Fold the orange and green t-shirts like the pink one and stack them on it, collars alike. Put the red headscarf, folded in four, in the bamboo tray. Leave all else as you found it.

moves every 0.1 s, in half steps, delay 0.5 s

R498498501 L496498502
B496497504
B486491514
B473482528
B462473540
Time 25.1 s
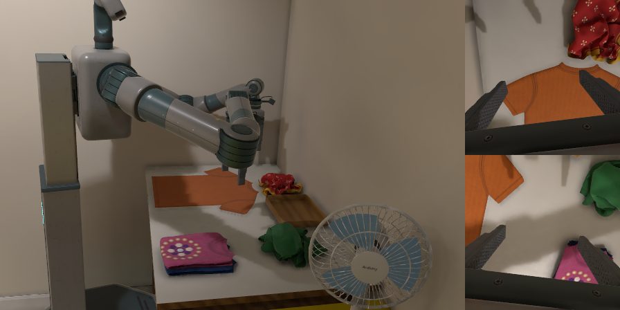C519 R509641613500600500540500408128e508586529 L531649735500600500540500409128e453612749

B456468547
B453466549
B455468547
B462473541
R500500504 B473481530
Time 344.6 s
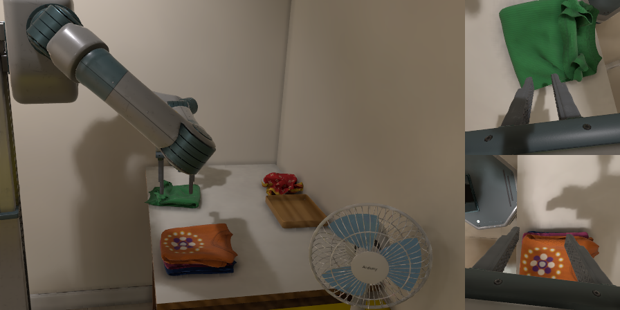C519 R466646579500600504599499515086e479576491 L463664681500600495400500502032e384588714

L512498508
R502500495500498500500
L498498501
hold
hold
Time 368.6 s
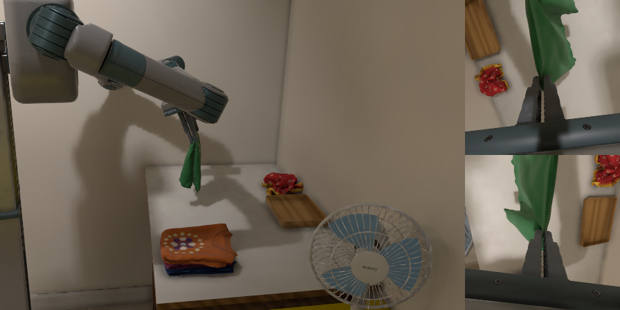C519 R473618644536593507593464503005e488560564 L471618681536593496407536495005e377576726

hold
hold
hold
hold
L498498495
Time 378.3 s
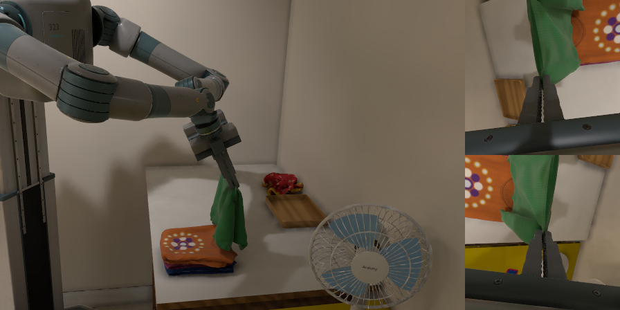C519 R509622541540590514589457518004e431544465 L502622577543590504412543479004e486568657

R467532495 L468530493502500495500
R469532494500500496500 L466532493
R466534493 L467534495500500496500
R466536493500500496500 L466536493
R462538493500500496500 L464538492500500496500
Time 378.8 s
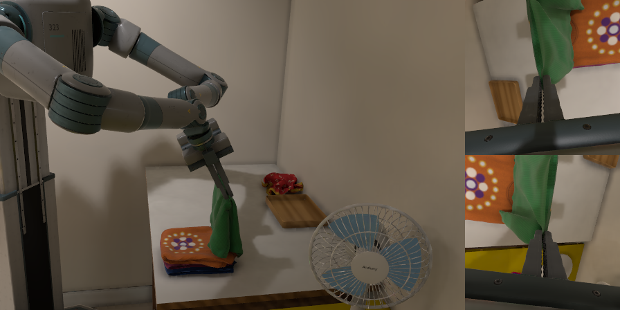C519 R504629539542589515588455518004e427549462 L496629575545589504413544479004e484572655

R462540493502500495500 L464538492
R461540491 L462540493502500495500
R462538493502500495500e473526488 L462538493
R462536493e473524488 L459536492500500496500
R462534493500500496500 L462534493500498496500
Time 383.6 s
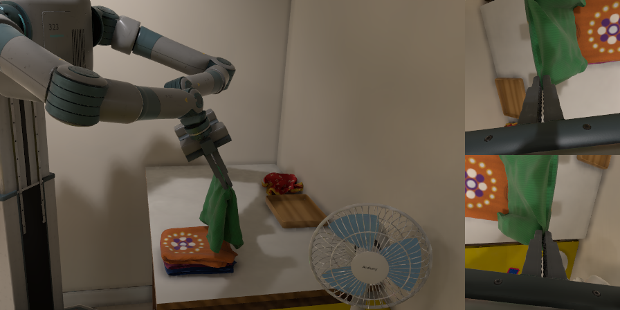C519 R507618540543589515587455518004e430542463 L499618576545589505413545480004e492555654

R539488509 L540488510
R527492505500500500500 L527492505
hold
hold
hold
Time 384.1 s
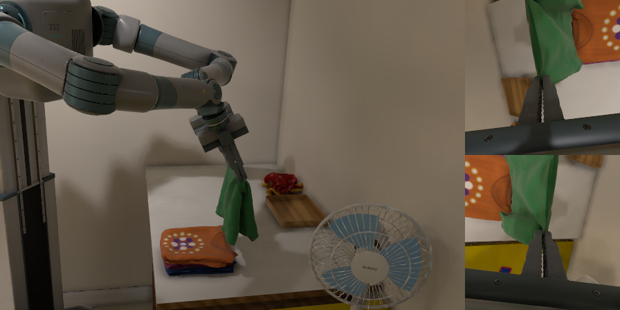C519 R517614542541590514588457518004e436539469 L509614578543590505412543480004e492550659

R496498500 L496498500
hold
hold
R496500500
L496498500
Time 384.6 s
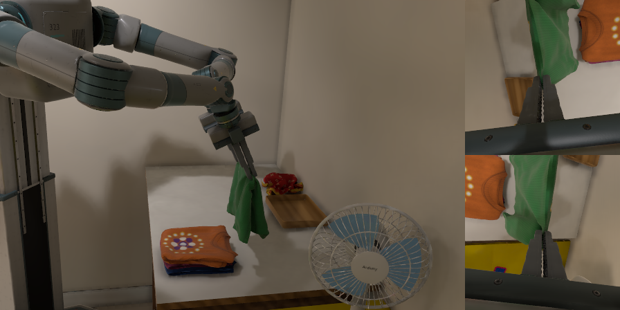C519 R522613543541590514589457518004e437538472 L514613579543590504412543479004e492549661

R495498498
hold
hold
hold
hold
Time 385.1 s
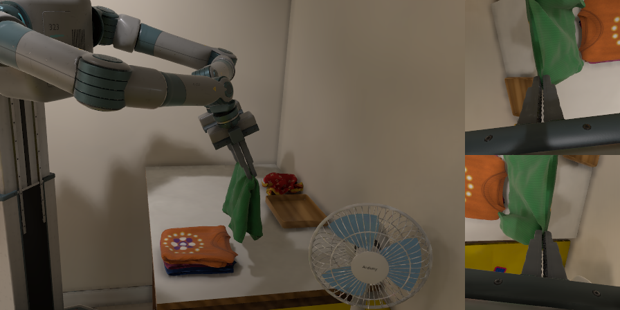C519 R521613544541590514589457518004e437539471 L514613579543590504412543479004e492549661

hold
hold
hold
hold
hold
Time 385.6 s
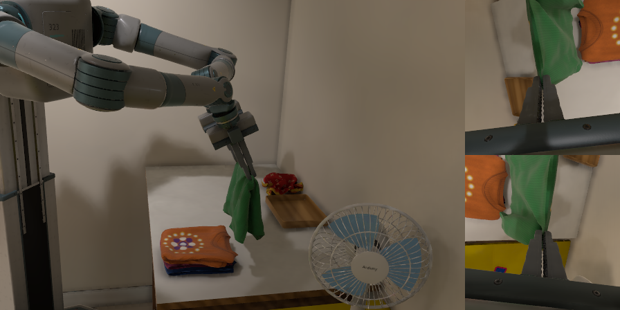C519 R521613543541590514589457518004e437539471 L513613579543590504412543480004e492549661

hold
hold
hold
hold
hold
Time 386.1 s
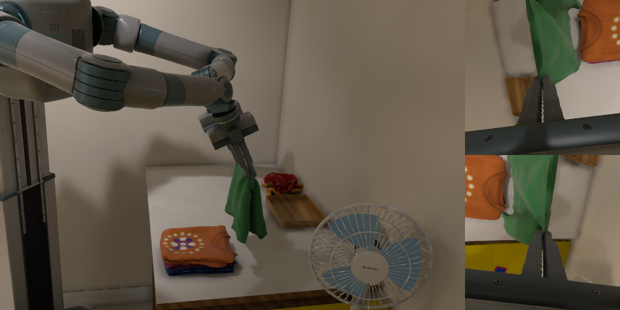C519 R521613543541590514589457518004e437538471 L513613579543590504412543479004e492549661

hold
hold
hold
hold
B499500503
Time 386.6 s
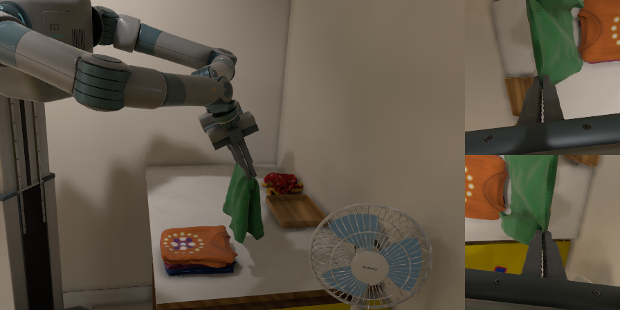C519 R521613543541590514589457518004e437538471 L513613579543590504412543479004e492549661

B497499512
B493497524
L497496503498500501500 B490495537
B487494548
L495496502 B485493558
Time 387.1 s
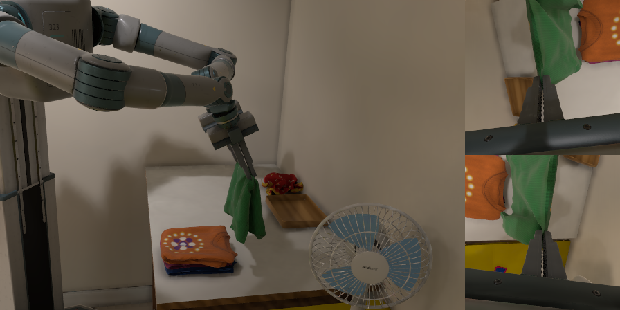C519 R521613543541590514589457518004e437538472 L513613579543590504412543479004e492549661

B482492566
B481492573
B480491577
R497498499 B479490580
B479490580
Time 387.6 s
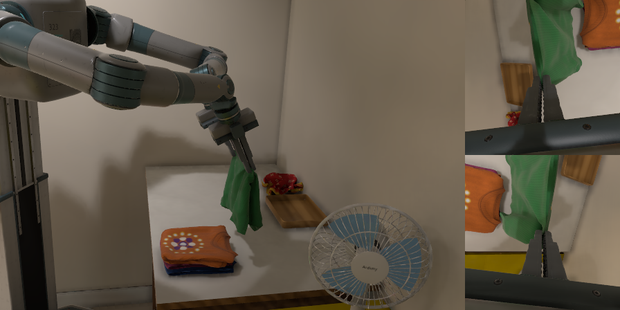C519 R521613564538590519586457529004e448538484 L509613598542590509415542469004e475549680

B479490579
B480491575
B481491570
B484492562
B486494553
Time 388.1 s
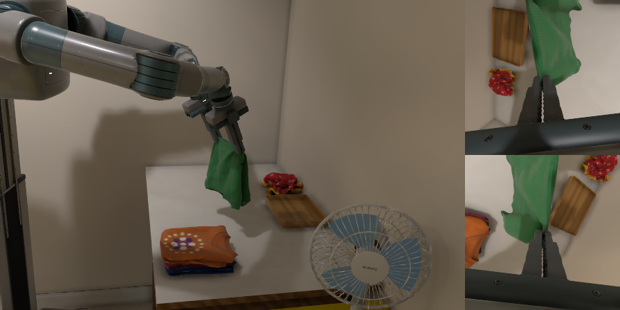C519 R511613609532590529575458551004e462538513 L490613639538591520426542447004e434549708

B489496542
B492497530
B496498518
hold
hold
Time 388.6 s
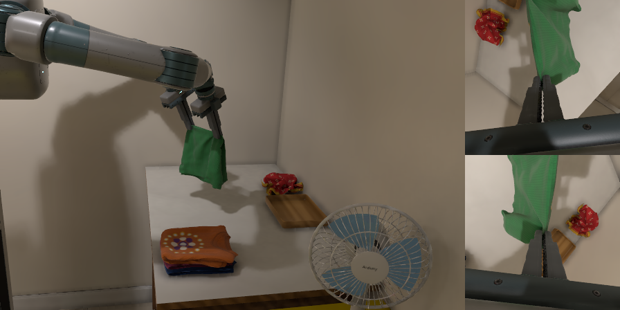C519 R491613646524590536560457568004e468539540 L463613670532590528442542430004e394549723

hold
hold
hold
hold
hold
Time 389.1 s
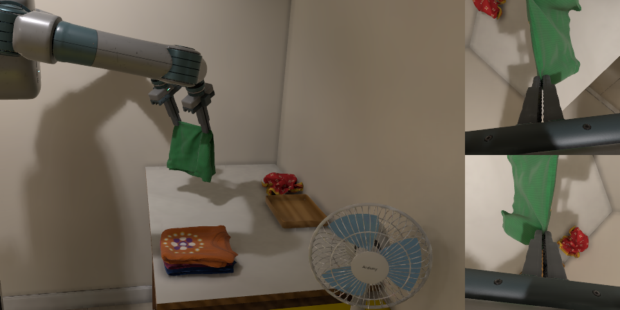C519 R484613657521590537554457573004e469539547 L454613678529590531448542426004e384549725

hold
hold
hold
R486502480498508501500 L492502488498508501500
R474508461496516502500 L487508477497516503500
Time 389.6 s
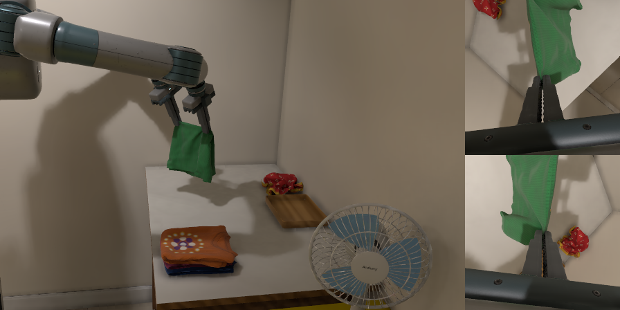C519 R484613656521590538554457572004e469539547 L454613678529590531448542426004e384549725

R464512446495522502500 L482512471497522503500
R462514445495524504500 L481514469497522503500
R462516445495524504500 L481514469495524502500
R461516448495524504500 L482514471495524504500
R458516451495524504500 L483516473495524504500
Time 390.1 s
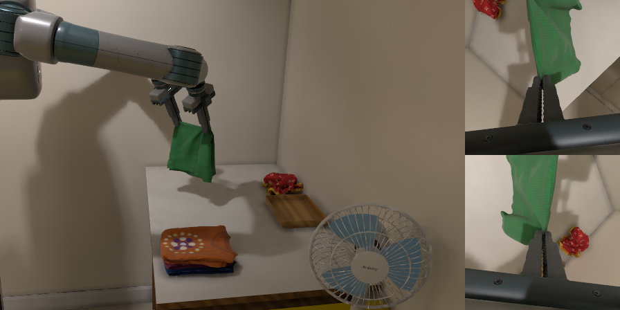C519 R484613656521590537555458572004e469539546 L454613678529591530447542426004e384549725

R457516454495524504500 L481516473495524504500
R456516456496524506500 L479516474495524504500
R455516459496524506500 L478516475495524504500
R452516458496524506500 L480516476496526506500
R450518459494526507500e496514502 L480516476496528506500
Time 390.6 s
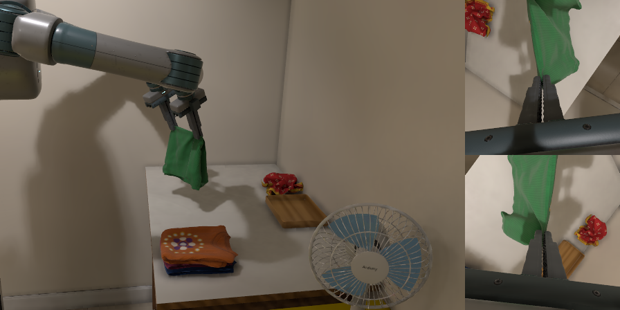C519 R475617644525592530569461561004e469542540 L450617671532592522432538437004e382551726

R448516458494528507500 L480514476496530506500
R444516459496530506500 L478514477496530506500
R442516460496530506500 L478516477498530505500
R441516463496530506500 L478516477499530507500
R445516466497528508500 L478518477499528507500
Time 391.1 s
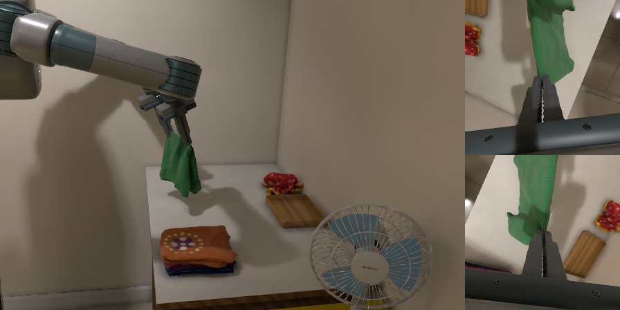C519 R465621634526594523581466548004e468546537 L446621666531594513420533450004e379552728

R447518471497524508500 L477518479497524508500
R453522475499518507500 L475520483498518505500
R456524480498512505500 L471522485498514505500
R460528485498508505500 L467528486498508505500
R463532491498504505500 L466532489498504505500
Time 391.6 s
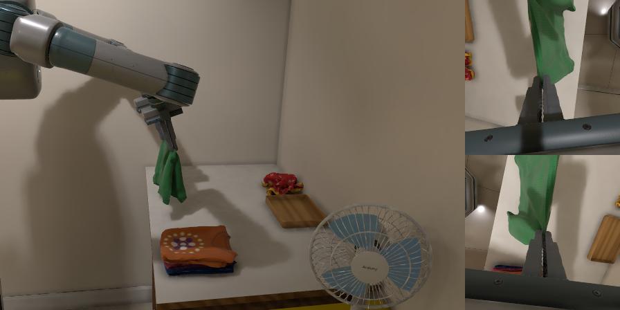C519 R454625626526596514591471530004e467551538 L442625661529596504409528469004e377552729

R465538492 L467538491
R470542492500500504500 L470542492500500504500e496518495
R474544492 L475544494
R481542493500500504500 L482540495500500504500
R492538497 L492536497
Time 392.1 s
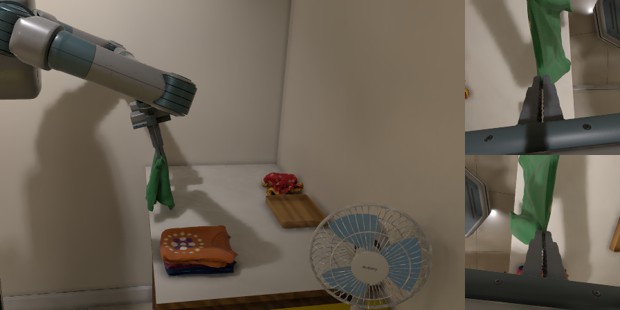C519 R444630622522597510595476520004e464558539 L436630658524597500405524479004e375555729

R502532499500500504500e497508497 L502532499499500503500
R512528501 L509530500499500503500
R519526502500500504500 L517526503500500504500
R523526503 L523524503
R526526504500500504500 L526524504500500504500
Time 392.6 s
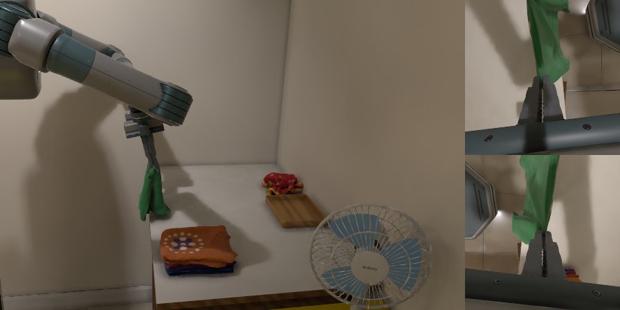C519 R439640620519598509596479520004e462564538 L431639656521598499404521479004e374559728

R526526504500500504500 L528524505
R528524505500500504500 L530524504500502504500
R533524505500500504500 L535524504500502504500
R540524506500500504500 L538526507498500505500
R543526507500500504500 L541526508498500505500
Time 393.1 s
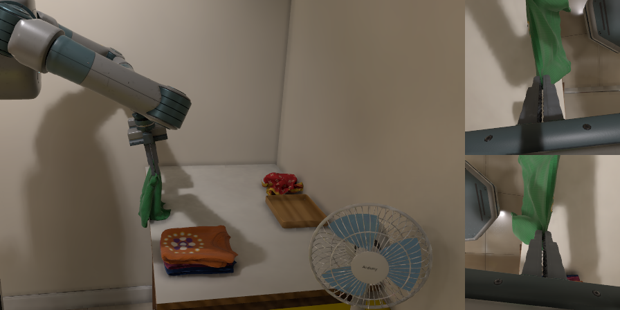C519 R442646621517598509596482520004e461565538 L435646657519598498404518479004e376561726

R545526508500500504500 L544526509498500505500
R544526509500500504500 L544526509500500504500
R543526507498500505500 L543526507500500504500
R543528507500500504500 L541528508
R541530508500500504500 L541530508499500503500
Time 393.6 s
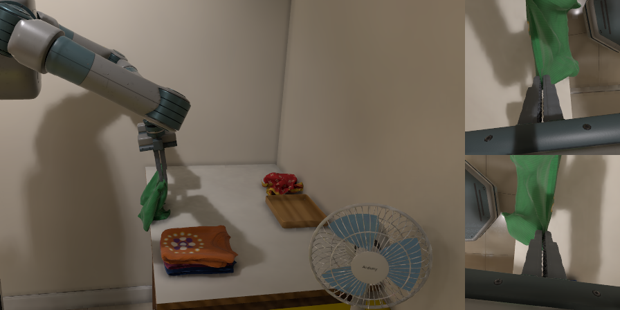C519 R450652623513599508597486520004e461566537 L442652659515599498403514479004e380563722

R541530508500500504500 L542530510499500503500
R542530510 L543530507500500504500
R543532507499500503500 L543532507
R541534508499500503500 L540534506499500503500
R538536507500500504500 L539534509499500503500
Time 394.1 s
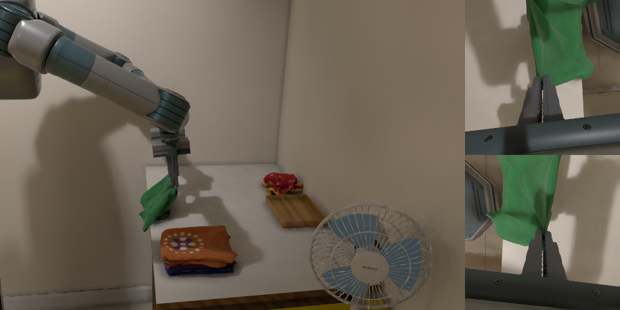C519 R460659625508599507597490520004e460567539 L452659661511599497403510479004e385565717

R536536506 L536534508499500503500
R534538507502500504500 L534536507500500504500
R531538506499500503500 L531540506
R529542506500500504500e485514540 L528542505500500504500
R528544503500500504500 L527544505500500504500
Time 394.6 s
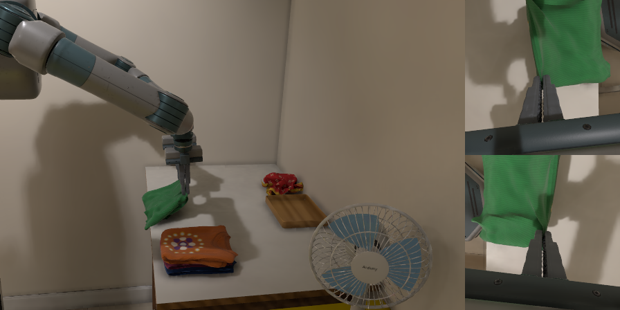C519 R469666627505600506598494521004e459570544 L462666663507600496402506479004e391569709

R526546504500500504500 L524546504500500504500
R523544503500500504500 L521544503500500504500
R514530502499500503500 L513530500
hold
L500500500
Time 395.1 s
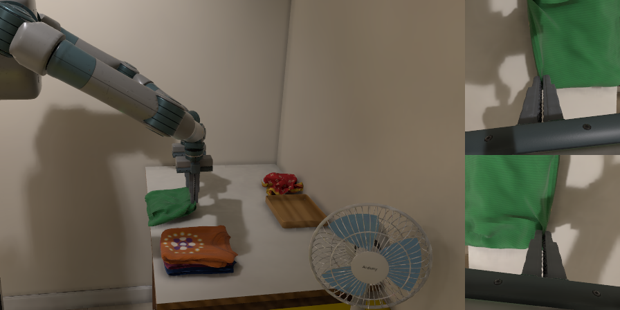C519 R477676628501600506598498521004e456573550 L469676664503600495402502479004e396573699

hold
hold
hold
hold
hold
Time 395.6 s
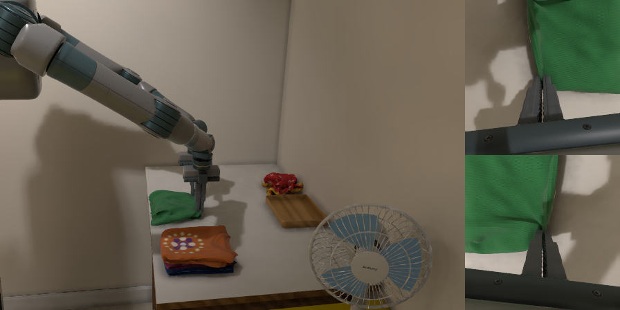C519 R481683629498600505598500521004e453576555 L473683665501600495402500479004e399576691

R498496501 L498496501
hold
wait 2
R500504500 L500504500
R502510499 L502510499
R502512499 L502512499
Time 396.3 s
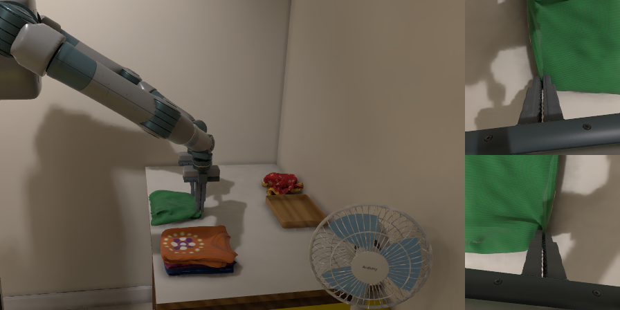C519 R481683629499600505598500521004e453576555 L473683665501600495402500479004e399576691

R504508498500500500510 L503508501500500500510
R504502500500500500505 L503504501500500500504
R505500502 L503502501500500500506
R505498502501500497505 L504498500
R507496501501500497512 L504496500502500499507
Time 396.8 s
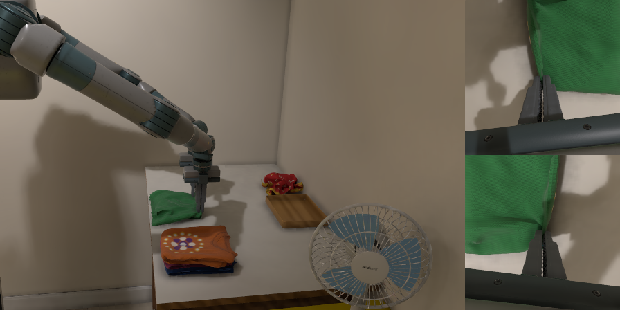C519 R481684629498600505598500521004e452577557 L474684665501600494402500479004e400577689

R506496499 L506494499
R509496500500500500507 L507496501500500500507
R509496500 L510496502
R512494501500500500504 L510494502500500500504
R514490502 L514490502
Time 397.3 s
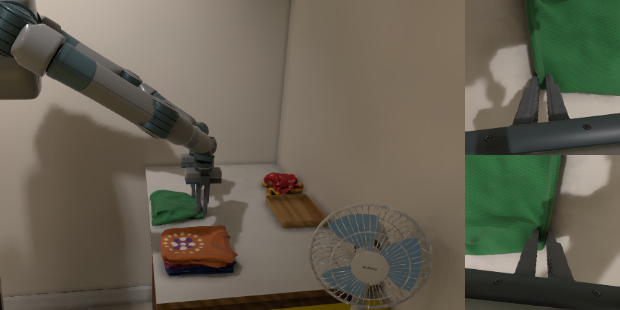C519 R483685630499600505598500521019e451577558 L475685666501600495402500479019e401577687

R520484504500500500504 L519482502502500499504
R521476503 L521476503
R519470502 L520468504
R512464497 L511464506
R503458492 L501458506e506476519
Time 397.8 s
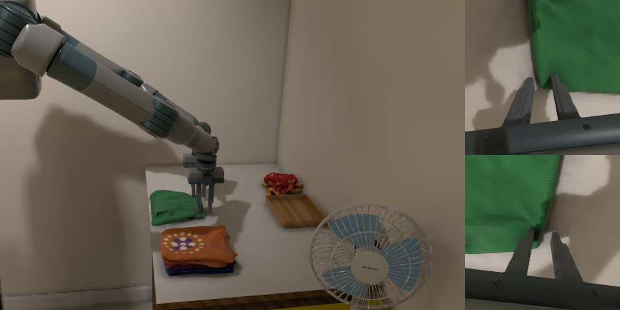C519 R485685630499600505598500521030e451577559 L477685666501600495402499479030e402577685

R500452487 L493452510e501472535
R499446483 L491446515e497468541
R498440477 L489438518
R497434473e528462456 L485434525
R492426468 L479426527
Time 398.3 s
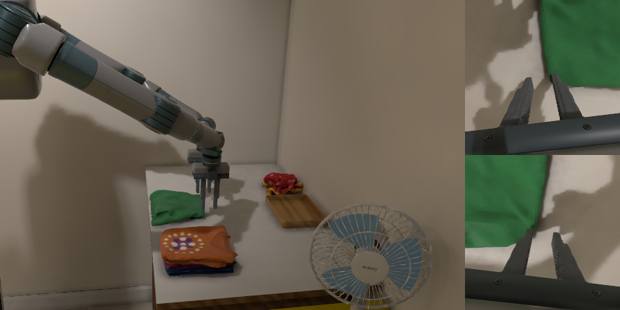C519 R489679631499600505598500521034e453574559 L482679667501600495402500479034e405573684

R490428467 L477426526
R491446476 L481446517498500501500
L490472507
R498492495
hold
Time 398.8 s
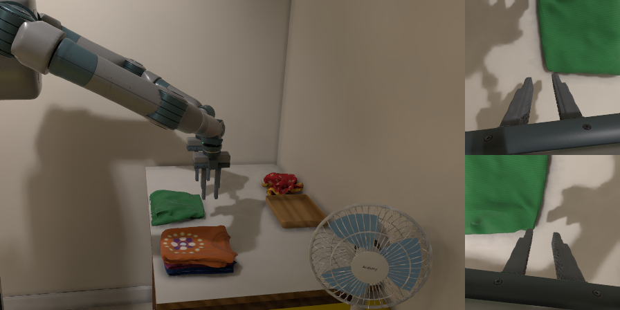C519 R490667627499600505598500521034e458568551 L480667671501600496402500479034e403567694

hold
hold
Le498516490
Le492532486
Le487546482
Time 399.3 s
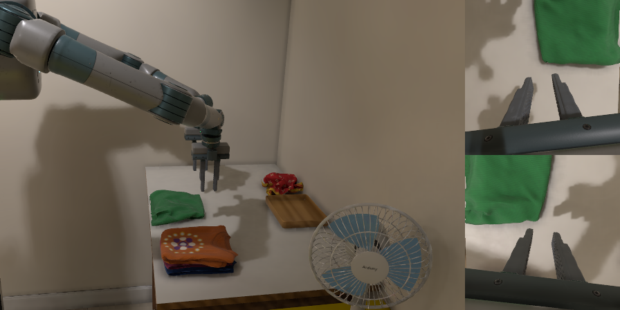C519 R489659623499600505598500521034e462563543 L478659674501600495402500479034e400562703

R497498499 Le486548478
Le486550474
Le487548471
Le489546470
Le490544467
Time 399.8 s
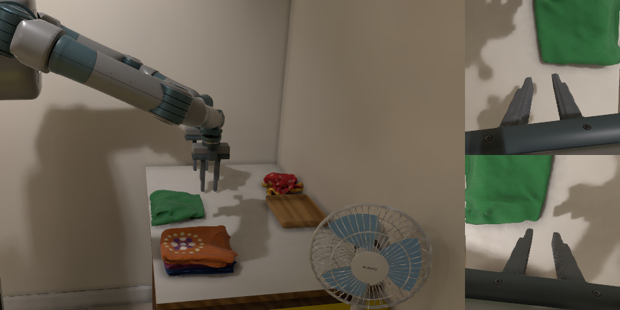C519 R489659623499600505598500521034e462563544 L478659674501600495402500479034e398566702

Le491542467
L497498499e493542461
Le494540459
hold
hold
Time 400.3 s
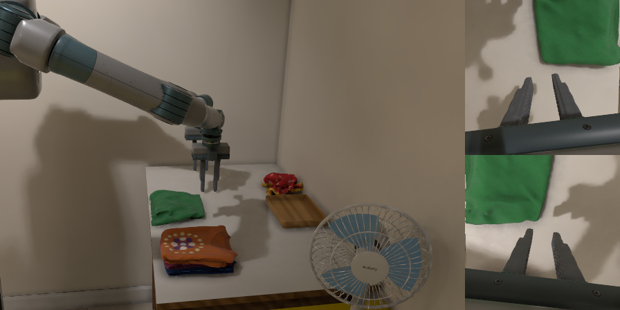C519 R488659623499600505598500521034e462563544 L478659674501600494402500479034e395577697

hold
hold
R473494493501500493503 L472494497503500492503
R448490486502502486505 L447490495507500486505e433540537
R428488482504502480500 L424490493507500481500
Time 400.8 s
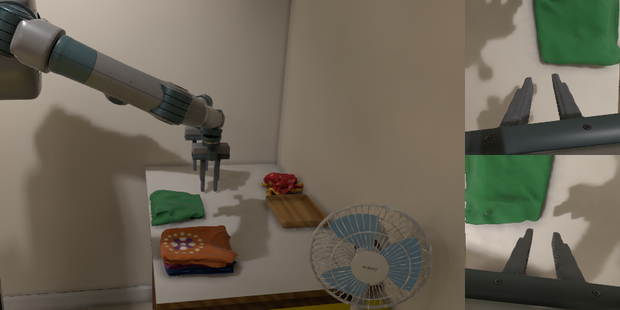C519 R489659623499600505598500521034e462563544 L478659674501600494402500479034e393584691

R424486482503500479500 L423488489506500480500
R426490483503500479500 L425490490506500480500
R431492483502500479503 L430494490506500480503
R433496484502500481500 L432496491507498481500
R433496484502500481500e494514487 L432498491507498481500
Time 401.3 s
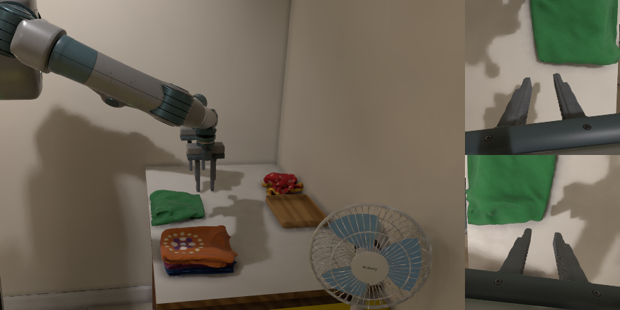C519 R482658621506600506598493520039e462563538 L471658674507600498402507479039e383590697

R433498484504500480500e492518493 L434498490507500481500
R437498482503500479503 L434498490506500480503
R441498485503500479500 L438498489506500480500
R441498487504502480500 L440498488506500480500
R441502487502502481500 L442502489507500481500
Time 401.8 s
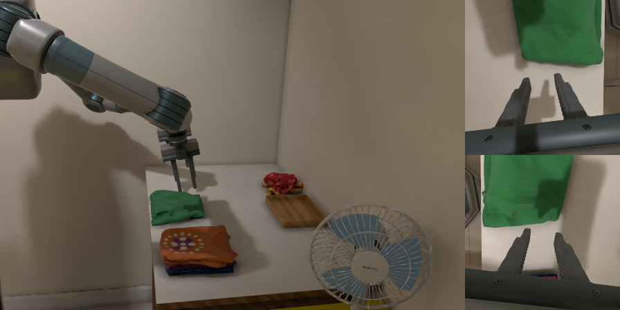C519 R467657618521597509595477520042e461565531 L456657672523597503405523479042e363597706

R445504485502500481500 L445504490507500481500
R446508487504500480500 L447510489507500481500
R448514486505500482503 L448512491507498481503
R449520488505500482500 L448518491507498481500
R450524487504500480500e472542515 L449524490508500483500
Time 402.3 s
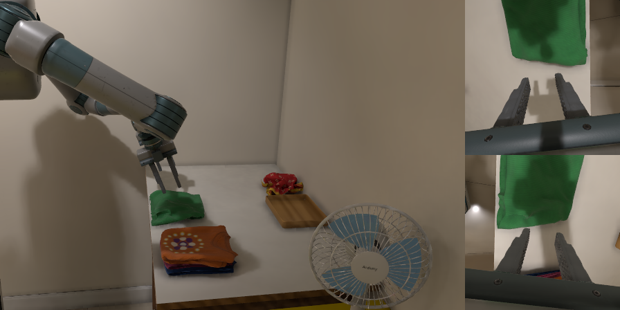C519 R454657615536593511591462518045e459571531 L442657670537592508410538481045e346602710

R450528487504500480500 L451528489508500483500
R453532488505500482500 L454532490507500481500
R455534488505500482500 L455536492507500481500
R456538489505500482503 L456538491507500481503
R457540489504500480500 L458538490507500481500
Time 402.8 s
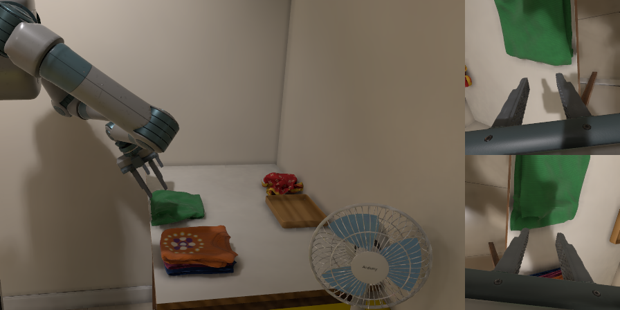C519 R443660612549586514585449517048e453581533 L431660668550586513416551483048e330605710

R462538489505500482500 L460538490505500482500
R473526493503500488500 L473526493503500488500
L485514496
hold
hold
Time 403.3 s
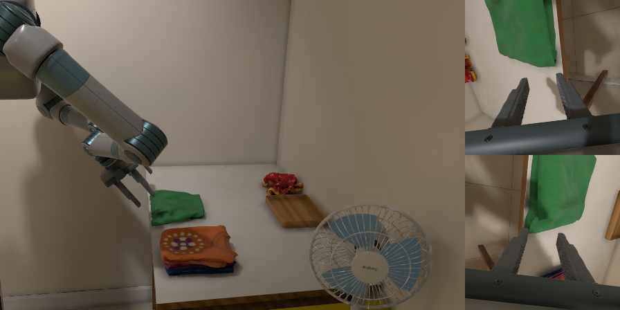C519 R433668610560578517577437515051e444592536 L421668666561578517424563485051e315607707

hold
hold
hold
R513510500499500498505e507494506 L513508500500500500505
R528520503497502499512 L528518503497500499512
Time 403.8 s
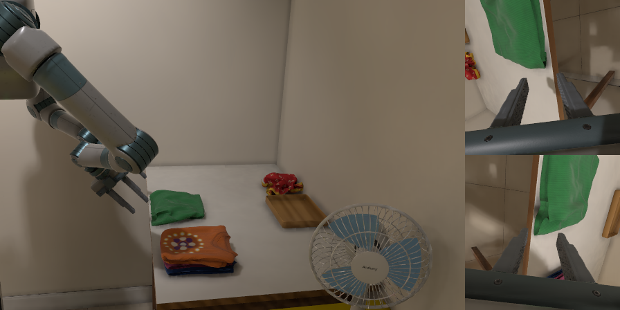C519 R430672609564574518573433514051e440596537 L418672665565574518427567486051e309608705

R539528504 L539528504
R537530503496502500506 L539530504497502499506
R532530503 L534530502497502499500
R526530504497500499507 L527530501496502500507
R521530502497502499500 L518530501496502500500
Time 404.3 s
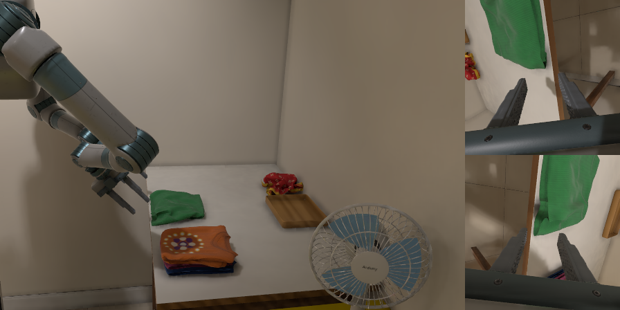C519 R432673609565574518573433514063e441595537 L420673666565574518427567486063e311609705

R513532500497502499500 L513530499
R506534499e492506510 L506532499497502499500
R501538497 L502534499
R499540498 L499538498
R499542498 L499540498
